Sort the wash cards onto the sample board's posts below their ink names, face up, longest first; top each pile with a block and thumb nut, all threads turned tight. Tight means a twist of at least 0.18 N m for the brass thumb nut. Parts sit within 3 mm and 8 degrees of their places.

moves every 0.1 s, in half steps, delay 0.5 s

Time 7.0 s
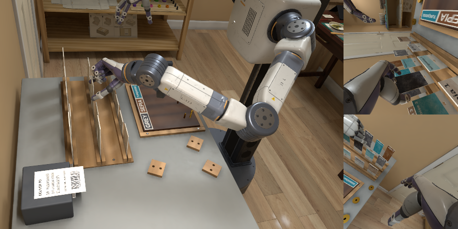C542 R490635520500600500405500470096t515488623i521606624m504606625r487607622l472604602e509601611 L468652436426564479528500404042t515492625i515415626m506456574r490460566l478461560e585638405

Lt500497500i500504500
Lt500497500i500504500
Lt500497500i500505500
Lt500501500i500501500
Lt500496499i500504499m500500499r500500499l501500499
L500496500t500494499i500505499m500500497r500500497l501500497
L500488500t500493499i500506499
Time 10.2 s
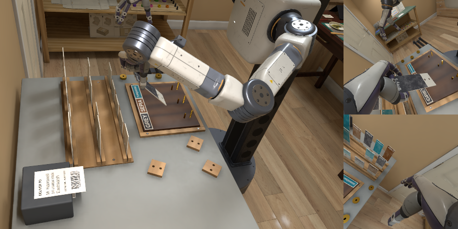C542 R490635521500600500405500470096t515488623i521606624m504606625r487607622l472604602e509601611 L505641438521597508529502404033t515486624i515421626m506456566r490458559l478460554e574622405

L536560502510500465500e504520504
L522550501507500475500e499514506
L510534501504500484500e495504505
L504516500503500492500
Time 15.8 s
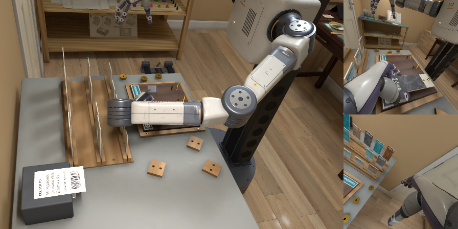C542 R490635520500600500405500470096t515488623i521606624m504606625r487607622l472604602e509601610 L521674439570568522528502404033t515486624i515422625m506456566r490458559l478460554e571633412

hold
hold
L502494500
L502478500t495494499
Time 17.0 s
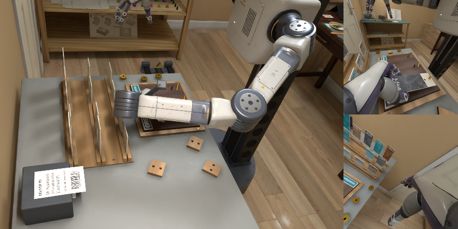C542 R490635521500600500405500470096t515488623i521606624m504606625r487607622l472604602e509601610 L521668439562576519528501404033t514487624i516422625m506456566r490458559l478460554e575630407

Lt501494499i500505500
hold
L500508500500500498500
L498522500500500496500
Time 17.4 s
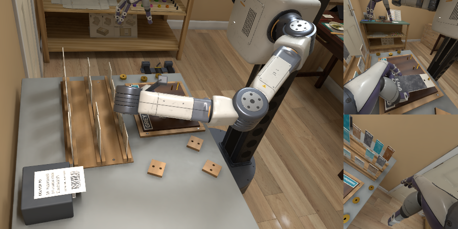C542 R490635520500600500405500470096t515488623i521606624m504606625r487607622l472604602e509601610 L521666439562576519528501404031t514485624i516423625m506456566r490458559l478460554e575629407

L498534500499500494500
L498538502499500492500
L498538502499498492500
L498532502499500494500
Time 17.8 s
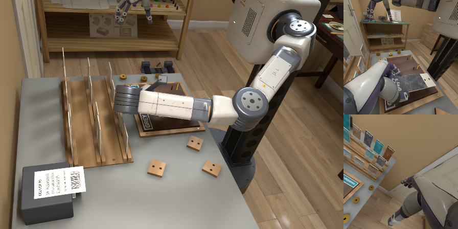C542 R490635520500600500405500470096t515488623i521606624m504606625r487607622l472604602e509601610 L521667439563576520528501404030t515484624i516423626m506456566r490458559l478460554e575630407

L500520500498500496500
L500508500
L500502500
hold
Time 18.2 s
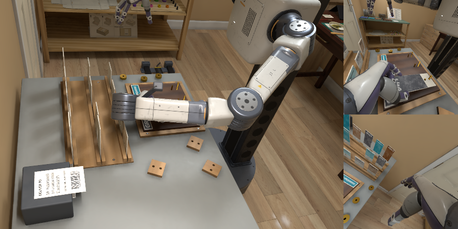C542 R490635520500600500405500470096t515488623i521606624m504606625r487607622l472604602e509601610 L521673439566573520529500404030t515484624i516423626m506456566r490458559l478460554e573632409

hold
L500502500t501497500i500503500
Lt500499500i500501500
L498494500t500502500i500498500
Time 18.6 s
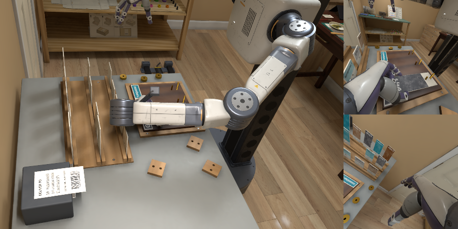C542 R490635520500600500405500470096t515488623i521606624m504606625r487607622l472604602e509601610 L521676439568571519529498404031t515485624i516422626m506456566r490458559l478460554e572633411

L498484502500500502500t500503500i500496500
L496472504499500506500t500506500i500493500m500500502r500500502l500500501
L491464505497500510500m500501505r500502503l501501503
L466448516491500525500t500503500m500500506r500501505l501502503
L438436529487500543500i499500499m500500505l501501503
L417434541483500556500r500500502e484456496
L408442546481500562500r500500502l500500502
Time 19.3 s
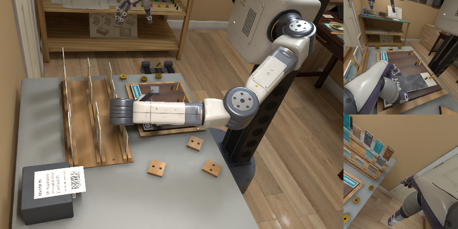C542 R490635520500600500405500470096t515488623i521606624m504606625r487607622l472604602e509601610 L520675440567572519529498404036t515489624i516418626m506456566r490458559l478460554e572633410

L408452546480500564500m500500501
L408460544480502566500
L409466542480502566500
L410470544482500566500
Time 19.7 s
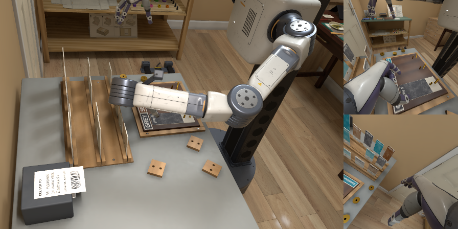C542 R490635520500600500405500470096t515488623i521606624m504606625r487607622l472604602e509601610 L513666443554583515529498404042t515493624i515414626m506456572r490460564l479461557e571628409

L410476544482500566500e491500507
L406480543480500568500e489502511
L400482543480502566500
L398486545480502564500
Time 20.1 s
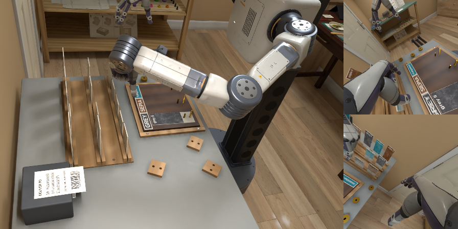C542 R490635520500600500405500470096t515488623i521606624m504606625r487607622l472604602e509601610 L490655453506600500529498404042t515493624i515414625m506457574r490460566l478462559e567621411

L407494538484500554500
L418498531487500545500
L440504517490500531500
L461508510494500519500
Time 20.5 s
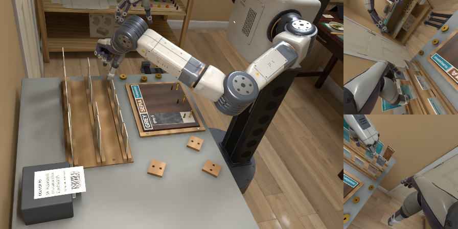C542 R490635520500600500405500470096t515488623i521606624m504606625r487607622l472604602e509601610 L471650460466593489529499404042t515493624i515414625m506456574r490460566l478462559e565621412

L482508502
hold
hold
L500502500
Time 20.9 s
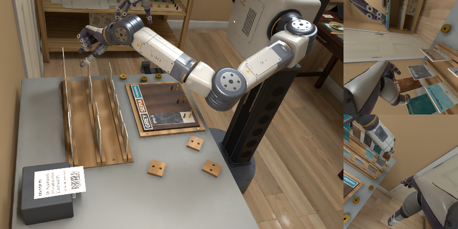C542 R490635521500600500405500470096t515488623i521606624m504606625r487607622l472604602e509601610 L449646469431569479529499404042t515493624i515414625m506456574r490460566l478462559e559625421

L498504500
L488512497
L479520493502500502500
L475524493
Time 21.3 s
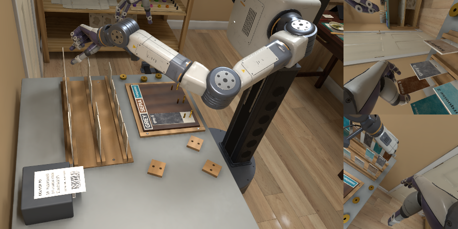C542 R490635520500600500405500470096t515488623i521606624m504606625r487607622l472604602e509601610 L445647469427565478529499404042t515493624i515414625m506456574r490460566l478462559e558626422

L477522491
L483516494
L487512494
hold
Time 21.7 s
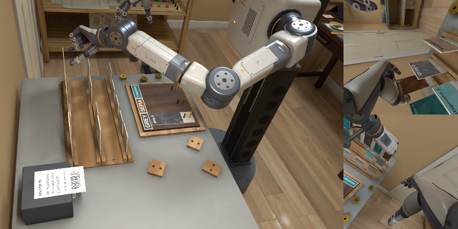C542 R490635521500600500405500470096t515488623i521606624m504606625r487607622l472604602e509601611 L443649469427564478529500404042t515493624i515414625m506456574r490460566l478462559e557627423

hold
hold
L500500500
Lt500495500i500506500
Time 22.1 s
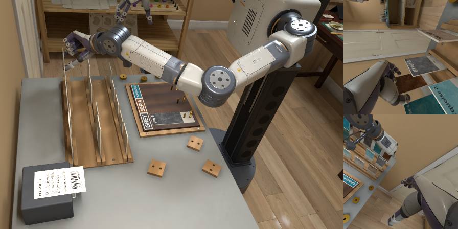C542 R490635521500600500405500470096t515488623i521606624m504606625r487607622l472604602e509601610 L439653467426564478529500404042t515493624i515414625m506456574r490460566l478462559e555628426

hold
Lt500495500i500506500
Lt500496500i500505500
Li500505500
Li501503500
L500498500t501495500i501505500m500500497r500500497l501499498
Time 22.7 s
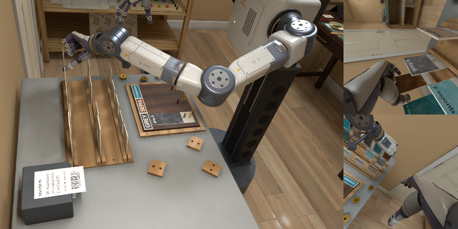C542 R490635520500600500405500470096t515488623i521606624m504606625r487607622l472604602e509601610 L439653467426564478529500404040t515492624i515416625m506456574r490460566l478462559e555628427

L500492500
L500484500t500493500i500506500m500500497r500500497l501500497
L500482500m500500497r500500497l500500498
L500488500m500500497l500500498
L500494500m500500497r500499498l500499498
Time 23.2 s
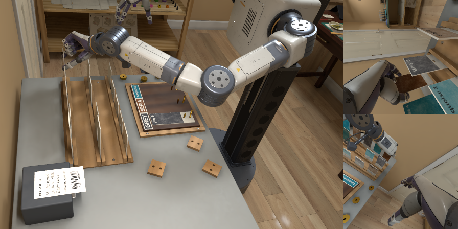C542 R490635520500600500405500470096t515488623i521606624m504606625r487607622l472604602e509601611 L439653467426564478529500404034t515488624i515422625m506456574r490460566l478462559e555628427

hold
hold
Lm500500499r500499498l500499499
L500498500
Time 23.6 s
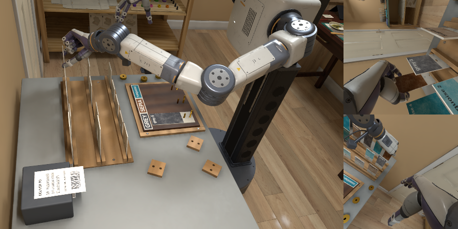C542 R490635520500600500405500470096t515488623i521606624m504606625r487607622l472604602e509601611 L439650467426564478529500404033t515487625i515422625m506456570r490460562l479461556e555627426

L500478500500500496500
L500452500503500492500
L504414498506500481500
L512392497510500467500e470412519
L531378496513500457500
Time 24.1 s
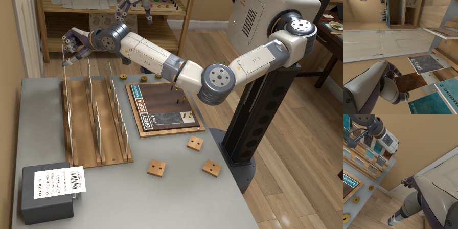C542 R490635520500600500405500470096t515488623i521606624m504606625r487607622l472604602e509601611 L439649467426564478529500404033t515487625i514422626m506456567r490458559l478459553e555627426

L553392494513500453500
L580420489516502450500
L598460485516502448500
L605500482516500448500
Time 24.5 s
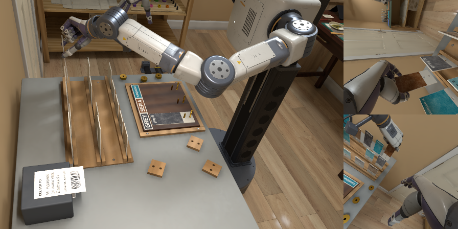C542 R490635520500600500405500470096t515488623i521606624m504606625r487607622l472604602e509601610 L440634467436574481529500404033t515487625i514422626m506456567r490458559l478459553e551615428

L600524486516500448500e522508468
L596544487516500446500
L592554487516500446500
L590564486516500446500
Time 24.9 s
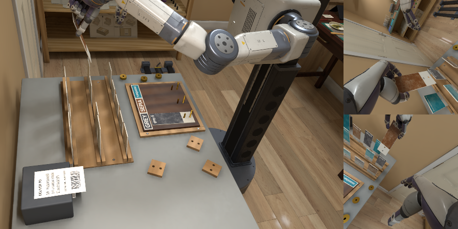C542 R490635521500600500405500470096t515488623i521606624m504606625r487607622l472604602e509601610 L454619466461591489528501404033t515487625i514422626m506456567r490458559l478459553e549603430

L586570486516500448500
L586578488516500448500
L586584488516500446500e531558477
L586590490516500448500e535560478
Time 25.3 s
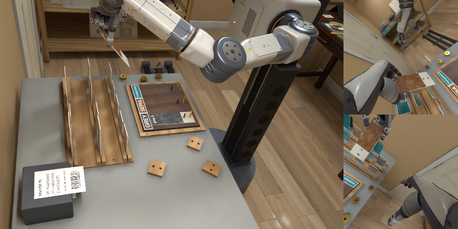C542 R490635521500600500405500470096t515488623i521606624m504606625r487607622l472604602e509601610 L478625463501600501528501404033t515487625i514422626m506456567r490458559l478459553e554607422

L586596488516500450500
L576590489513500457500
L561578491510500465500
L541556497507500477500
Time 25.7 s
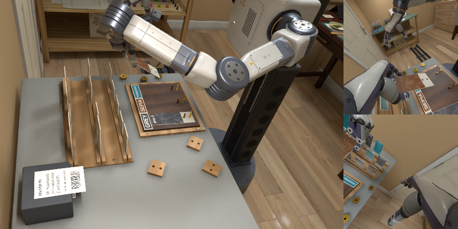C542 R490635520500600500405500470096t515488623i521606624m504606625r487607622l472604602e509601611 L497640461537592512528501404033t515487625i514422626m506456567r490458559l478459553e560618417

L522538499504500486500
L510520499
hold
hold
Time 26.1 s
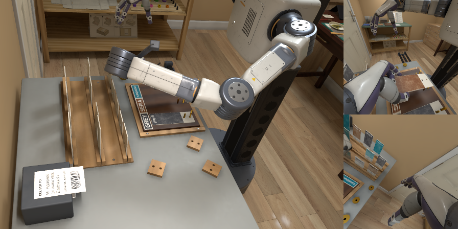C542 R490635520500600500405500470096t515488623i521606624m504606625r487607622l472604602e509601611 L513655459561576520529502404033t515487625i514422626m506456567r490458559l478459553e566628414

hold
L500510500500500498500
L500520500
L500524500
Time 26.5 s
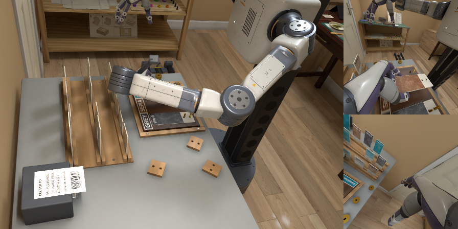C542 R490635521500600500405500470096t515488623i521606624m504606625r487607622l472604602e509601611 L518662459568570522529501404033t515487625i514422626m506456567r490458559l478459553e569634413

L500518500500500498500
L500514498
L500512498
L500508500
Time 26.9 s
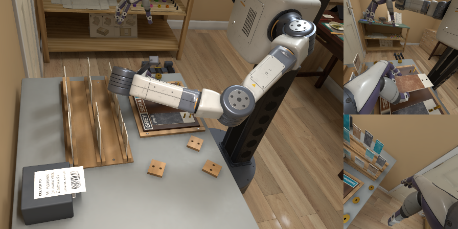C542 R490635521500600500405500470096t515488623i521606624m504606625r487607622l472604602e509601610 L518663459568570522529501404033t515487625i514422626m506456567r490458559l478459553e569634414

L502506502
L500504502
L498504502
L498510500
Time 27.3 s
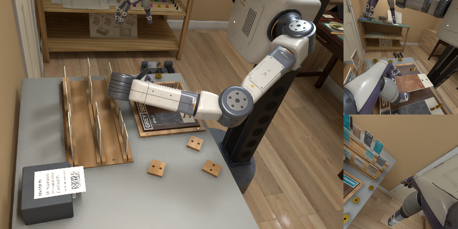C542 R490635520500600500405500470096t515488623i521606624m504606625r487607622l472604602e509601610 L518667458569569522529501404033t515487625i514422626m506456567r490458559l478459553e569635415

L500516498502500498500
L502524498
L500528500
L498528500e496502504
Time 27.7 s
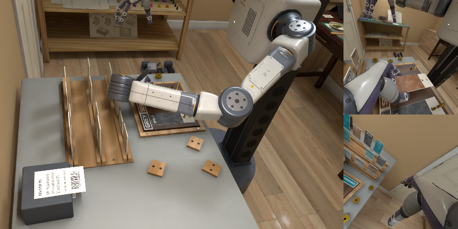C542 R490635520500600500405500470096t515488623i521606624m504606625r487607622l472604602e509601610 L518668459569569522529501404033t515487625i514422626m506456567r490458559l478459553e569636415

L500522500
L500512500
hold
hold
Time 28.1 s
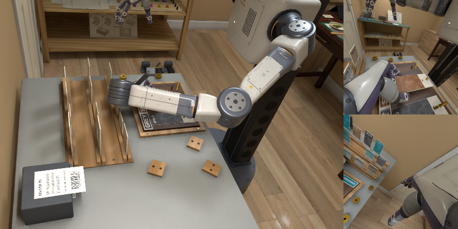C542 R490635520500600500405500470096t515488623i521606624m504606625r487607622l472604602e509601610 L518672458570568522529502404033t515487625i514422626m506456567r490458559l478459553e569637416

hold
L500502500t500497500i500503500
L500500500t501500500i500501500
L498492498t500502500i500498500
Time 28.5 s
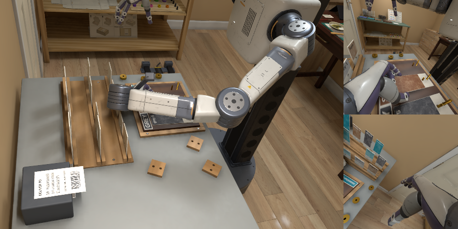C542 R490635521500600500405500470096t515488623i521606624m504606625r487607622l472604602e509601610 L518676458570568522529502404033t515487625i514422626m506456567r490458559l478459553e568638417

L498482498498500502500t500504500i500496500
L498472496497500506500t500506500i501492500m500500502r500500502l500500501
L495462491497500512500t500504500i500494500m500500505r500500503l500501504
L482440466493500527500t500501500i500497500m500500506r500500503
L469422438487500545500l500500502
L459418417481500556500m500500503r500500502l500500502
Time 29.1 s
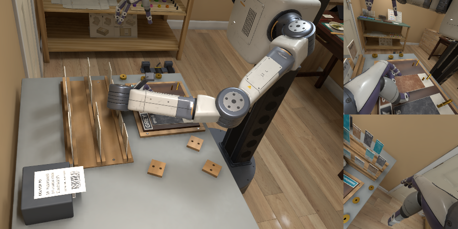C542 R490635520500600500405500470096t515488623i521606624m504606625r487607622l472604602e509601610 L517675458570568522529502404035t515489625i514420626m506456567r490458559l478459553e568637416

L456428412481500562500r500500502
L452440410480500566500r500500502e535456462
L450450412480500568500l501500501e543464463
L452458414478500566500r500501501
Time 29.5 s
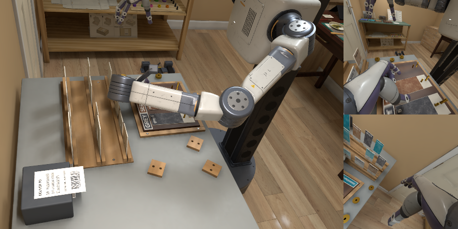C542 R490635521500600500405500470096t515488623i521606624m504606625r487607622l472604602e509601610 L514665453559579519529502404042t515493625i514414626m506457572r490458562l478460557e571631411

L450464414478500566500r500501501l501501501
L446470411480500566500r500501501
L442478411480500566500r500501501
L434488408480498566500
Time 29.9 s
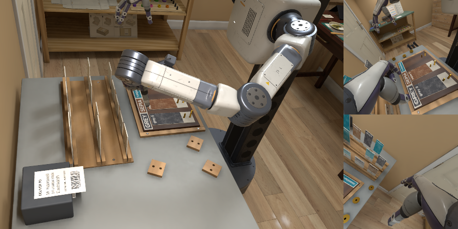C542 R490635521500600500405500470096t515488623i521606624m504606625r487607622l472604602e509601611 L503652435517598507528501404042t515492625i514414626m506457574r490458564l478460558e578622403

L428496409480498564500
L429510421482500554500
L434522442485500543500e488524513
L450526464491500529500
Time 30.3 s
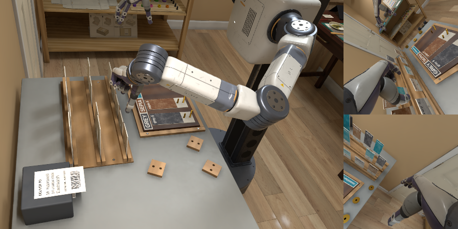C542 R490635521500600500405500470096t515488623i521606624m504606625r487607622l472604602e509601611 L492645418476597494528501404042t515492625i514414626m506457574r490459565l479461560e584620399

L466524482496500520500
L485514494499500510500
hold
hold
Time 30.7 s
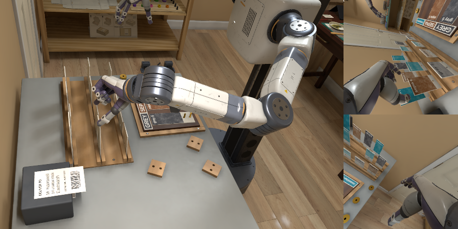C542 R490635520500600500405500470096t515488623i521606624m504606625r487607622l472604602e509601610 L474643398435573481528500404042t515492625i514414626m506457574r490460566l479461560e586626399

hold
L488512499
L476522495
L472524495
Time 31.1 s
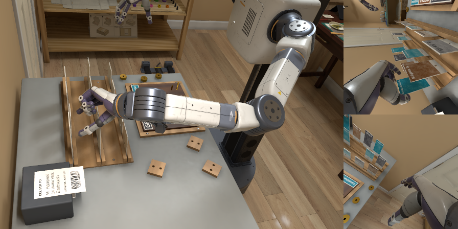C542 R490635520500600500405500470096t515488623i521606624m504606625r487607622l472604602e509601610 L468647394426564479528500404042t515492625i514414626m506457574r490460566l479461560e584629401

L474520495
L482516496
L488510497
hold
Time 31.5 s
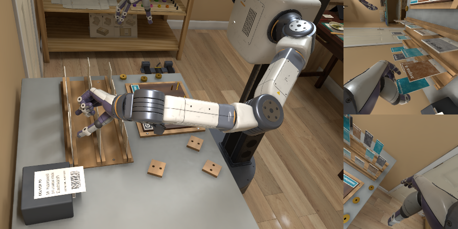C542 R490635520500600500405500470096t515488623i521606624m504606625r487607622l472604602e509601610 L466649394426564479528500404042t515492625i514414626m506457574r490460566l479461560e581629403

L498502500
hold
L500500500
Lt500497500i500504500
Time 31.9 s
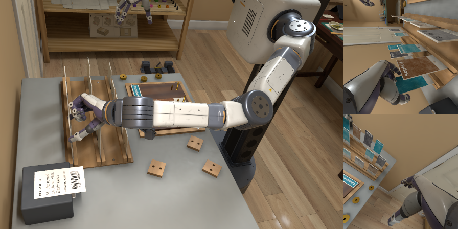C542 R490635520500600500405500470096t515488623i521606624m504606625r487607622l472604602e509601610 L461653393426564479528500404042t515492625i514414626m506457574r490460566l479461560e576629406

hold
Lt500497500
Lt500497500i500504500
Lt500497500i500504500
Lt500497500i500505500
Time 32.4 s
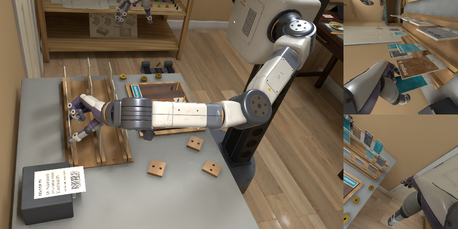C542 R490635520500600500405500470096t515488623i521606624m504606625r487607622l472604602e509601610 L461653393426564479528500404042t515492625i514414626m506457574r490460566l479461560e576629406

Lt500497500i500506500
Lt501498500i501503500
Lt501495499i501505499m500500497r500500498l500500498
L500492500r500500497
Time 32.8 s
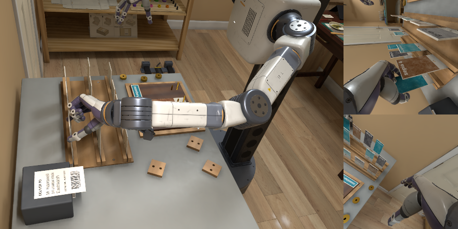C542 R490635520500600500405500470096t515488623i521606624m504606625r487607622l472604602e509601610 L461653393426564479528500404035t515488625i515419626m506457574r490460566l479461560e576629406

L500484500t500493499i500506499m500500497r500500497l501500497
L500482500m500500497r500500497
L500488500m500500497r500500497l500500498
Lm500500497l500499498
hold
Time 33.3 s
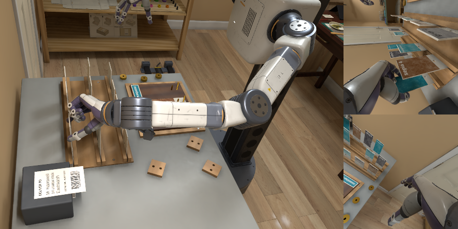C542 R490635520500600500405500470096t515488623i521606624m504606625r487607622l472604602e509601610 L461652393426564479528500404033t515487624i515422625m506457572r490460564l479461558e576629406

L500500500t500494500i501506500m500499498r500499499l500499499
hold
L500496500
L500478500500498498500r499499499l500500499
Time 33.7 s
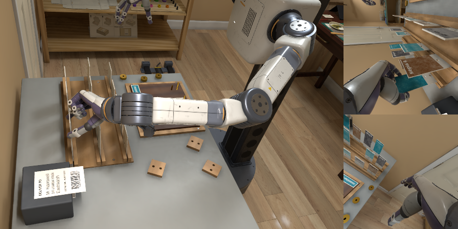C542 R490635521500600500405500470096t515488623i521606624m504606625r487607622l472604602e509601610 L461649393426564479528500404033t515487624i514422625m506456569r490460561l479461556e576628406

L500452500501498494500
L500418502504500486500
L501396506507502477500
L504378517510500469500
L511376527510500463500
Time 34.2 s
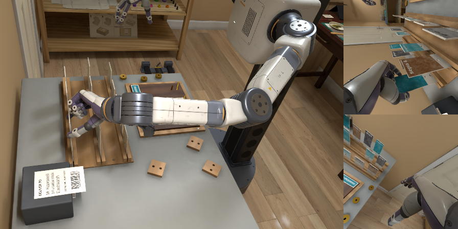C542 R490635520500600500405500470096t515488623i521606624m504606625r487607622l472604602e509601610 L461649393426564479528500404033t515487624i515422626m506455566r490459560l478460554e576627405

L521384545511500461500
L533396564513500457500
L546430586513500455500e487442525
L553468599513500455500
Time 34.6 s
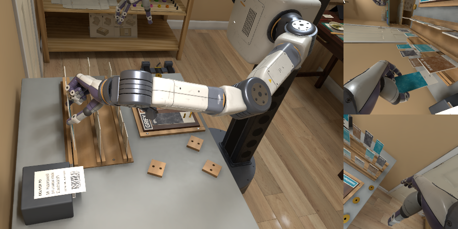C542 R490635520500600500405500470096t515488623i521606624m504606625r487607622l472604602e509601610 L461635393433571481528500404033t515487624i515422626m506455566r490459559l478460554e571617407

L559506601513500453500
L555530601515500453500
L553550601516500451500
L551562599516500451500
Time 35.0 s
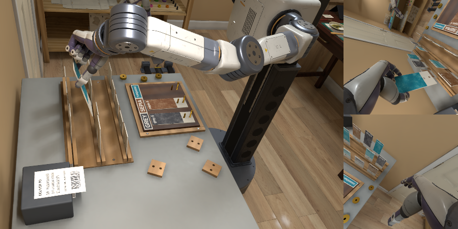C542 R490635521500600500405500470096t515488623i521606624m504606625r487607622l472604602e509601610 L468609405458590489528501404033t515487624i515422626m506455566r490459559l478460553e560592417

L549570594516500451500
L548578592518500452500e495560505
L546584590517500454500e495564507
L545588584515500455500e497566510
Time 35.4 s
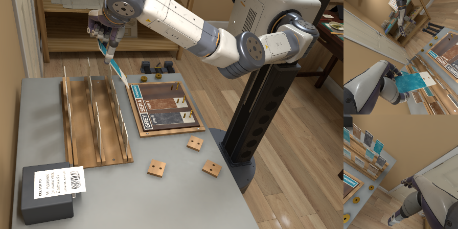C542 R490635520500600500405500470096t515488623i521606624m504606625r487607622l472604602e509601610 L479610423485599496528500404033t515487624i515422626m506455566r490459559l478460553e561596415

L545592584515502455500
L545594582515500457500
L543594580513500459500
L540592573512500463500
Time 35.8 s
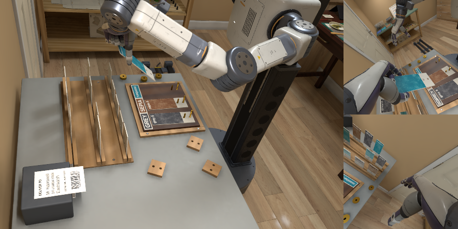C542 R490635521500600500405500470096t515488623i521606624m504606625r487607622l472604602e509601610 L491623443520598506528500404033t515487624i515422626m506455566r490459559l478460553e559607416

L535584564512500469500
L526570549509500477500e506546517
L518554532504500484500
L510538519503500490500
